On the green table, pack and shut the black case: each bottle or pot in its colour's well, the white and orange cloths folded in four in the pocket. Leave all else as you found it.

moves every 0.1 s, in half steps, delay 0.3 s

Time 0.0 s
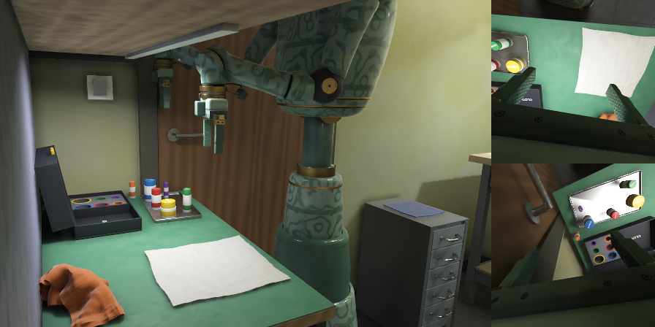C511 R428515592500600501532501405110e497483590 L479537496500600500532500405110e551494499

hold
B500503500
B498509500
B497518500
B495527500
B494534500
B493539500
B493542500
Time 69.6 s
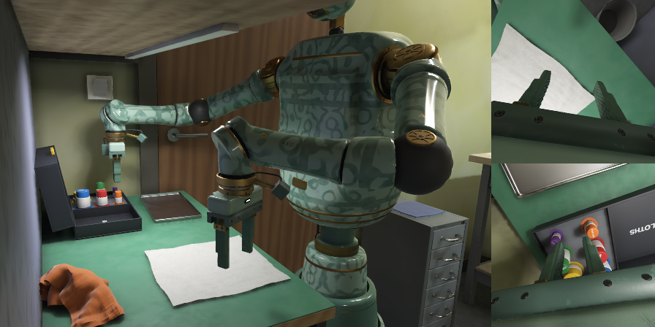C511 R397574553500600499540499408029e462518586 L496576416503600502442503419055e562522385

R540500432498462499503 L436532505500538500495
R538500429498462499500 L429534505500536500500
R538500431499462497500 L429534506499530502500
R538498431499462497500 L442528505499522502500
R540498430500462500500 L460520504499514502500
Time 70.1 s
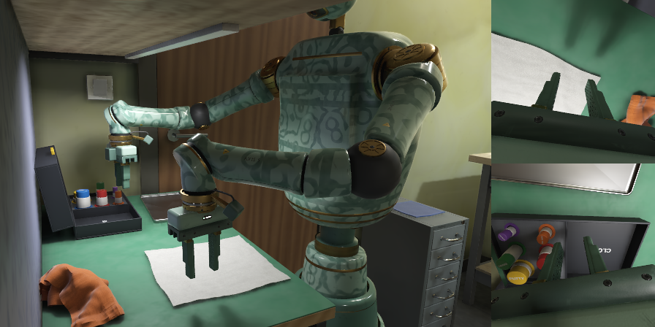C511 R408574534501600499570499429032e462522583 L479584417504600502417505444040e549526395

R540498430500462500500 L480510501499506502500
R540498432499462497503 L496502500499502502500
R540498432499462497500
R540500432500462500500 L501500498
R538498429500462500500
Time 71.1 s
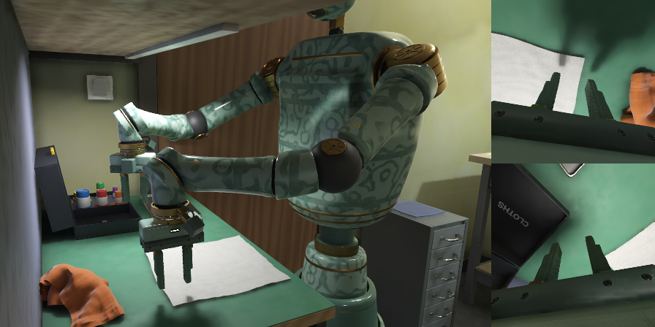C511 R429574496504600500600496494038e459527561 L468590418504600502410504457040e537527406

R540524432499466497500
R536538435498470499500
R533550442499474502500
R528554451499480502500
R521544463498486499500
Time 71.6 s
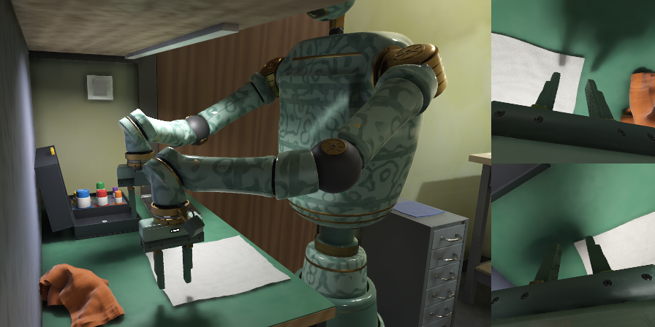C511 R439578477505600502596495528038e462530544 L468590418504600502410504457040e537528406

R515532474498490499500
R510518487
R503504497499498502500
hold
hold
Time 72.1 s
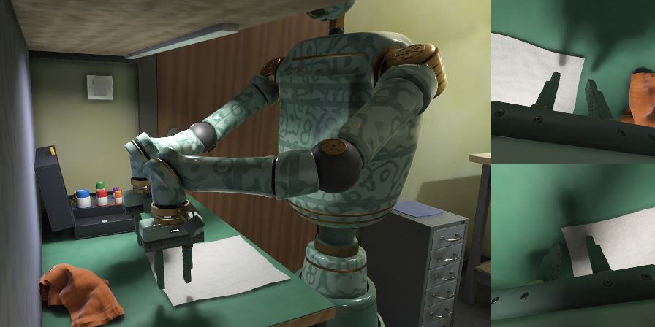C511 R445590466505600502590495543038e468534532 L468590418504600502410504457040e537528406

R503510499 L503510499
R503520497 L505520498
R503526497 L505526498
R503526497 L504528500
R503524499 L504524501
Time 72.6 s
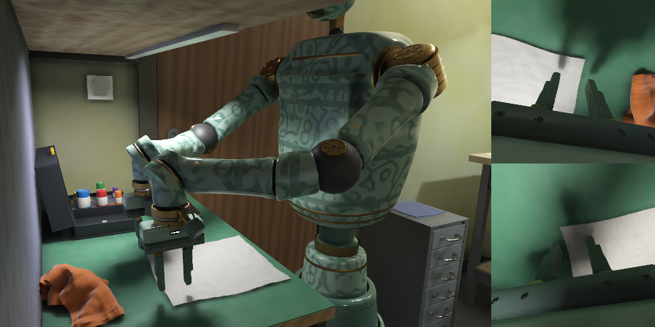C511 R446592465504600502590495544038e469535532 L468592418504600502410504457040e537528406

R502518501 L502516501
L500508500
R502504501 L500504500
hold
hold
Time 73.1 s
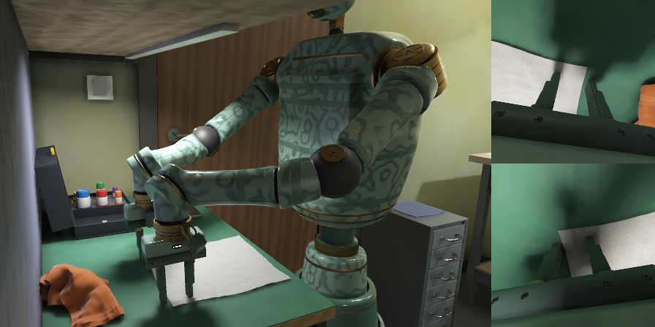C511 R446598465504600502590496544039e471536530 L469597418504600502410504457040e538530408

R506504502501500498492 L504504501500500500491
R507504503501500498483 L507504503500500500482
R511504504 L510502506
R510504506501500498490 L509502504501500498490
R512504507 L511502504
R509504506500500500494 L509504504502500501494
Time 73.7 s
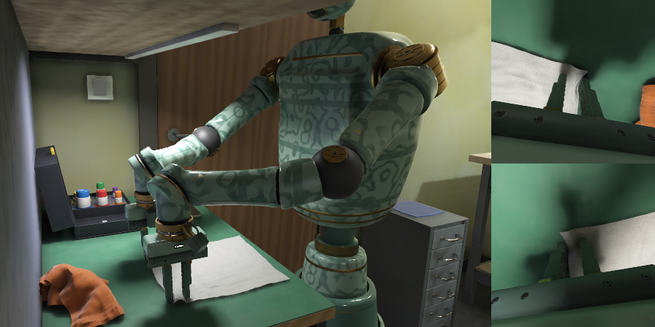C511 R447598465504600502590496544021e471536530 L469598418503600501410504457021e538531407

R512504507 L511504504
R509504506500502500504 L511504504500500500504
R509504506 L511504504
R510504506501500498495 L509502504501500498495
L507502503
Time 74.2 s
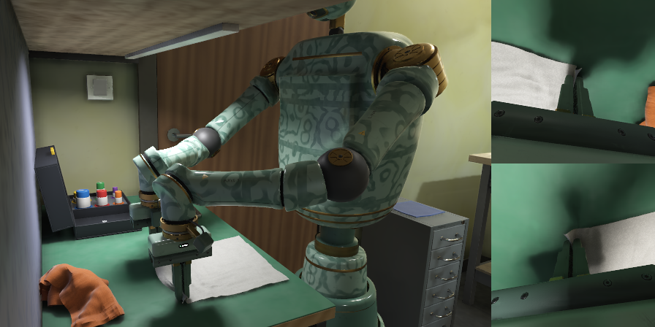C511 R449598466503600502590496544002e471538532 L471597419503600502410504457002e540531406

R509504506 L507502503
L507502503500500500500
R509500506 L507500503
R510488506 L509486504
R510472506 L511472504
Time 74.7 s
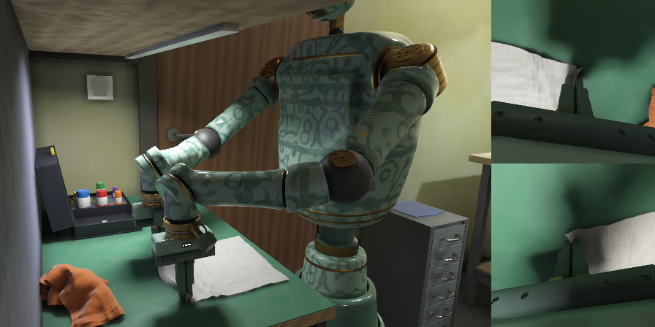C511 R450598467504600502590496543002e471538534 L473597420504600502410504457002e541532405

R509464506 L509464504
R507468503 L507468503
R506482502 L505480504
hold
hold
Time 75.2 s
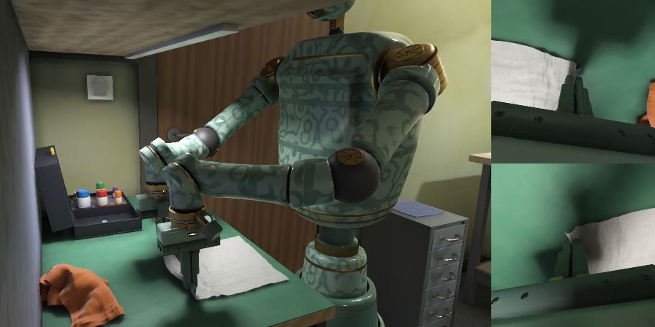C511 R452592468504600502590496543002e470538536 L475592421503600502410504457002e543531402

hold
hold
R507486503e502504505 L507486503
R519470507 L516470508
R535454516 L531454519
R550444522 L545446528
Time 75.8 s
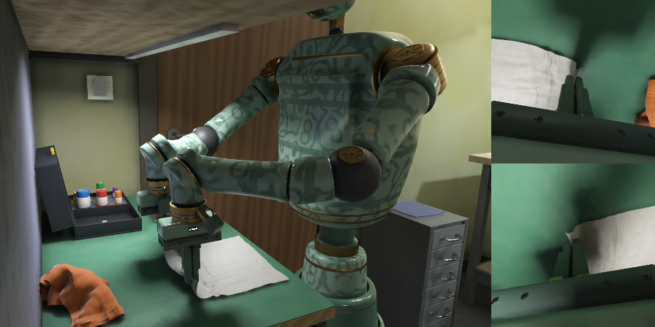C511 R453590468504600502590495543002e469537536 L476590421504600502410504457002e544530401

R566452530 L562452535e533488470
R578466537500500500500 L577466539500500500500e540494470
R583490541498500506500 L583490541498500506500e549506474
R585512542496500509500 L583510541496500511500e556518483
R577530539495500513500 L577530539493500512500
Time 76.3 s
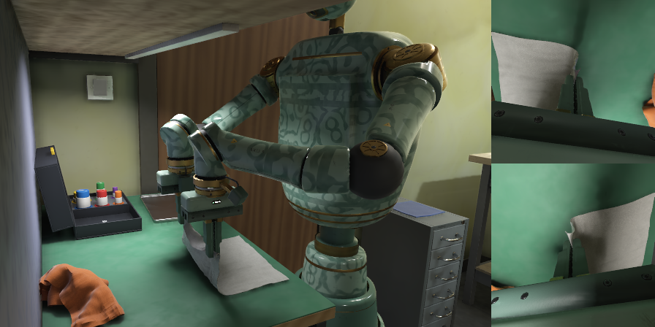C511 R466578473503600501590497543002e467536543 L487578427503600501410503457002e549527394

R568542535492502516500 L568542535492502516500
R557548529492502514500 L556548528494502515500
R544550524496500509500 L543550521496500509500
R528544515e535530520 L529544514
R518532509499500502530e526522515 L519532507499500502530
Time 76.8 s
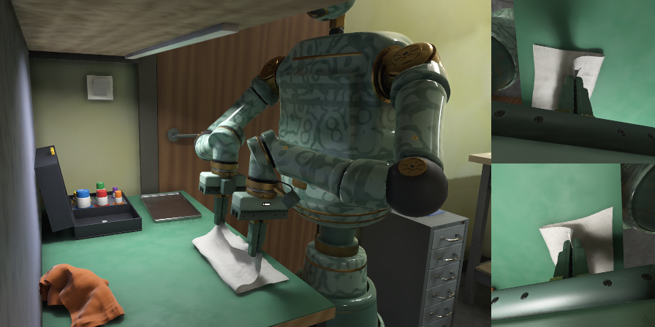C511 R486585484491600496590510542002e471542553 L508584438490599496410490458002e565532390

R518516509 L519514507
R522496511498500499538 L522496511500500500526
R518466509 L520466508
R512444507500504500500 L517442500500498500500
R505448504501518498500 L516436470503486499500
